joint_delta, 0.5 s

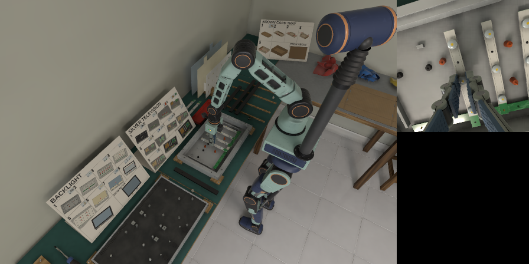R joints -24 46 -5 123 22 12 -1, 390 130 39, 0 1 -100, 0 -100 -1, 13. Torso joints 445. Base. Camera -34 966 1226, 34 -55 -76, -84 -54 0

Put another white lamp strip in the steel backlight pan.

R510522510494501483495488 B500500500
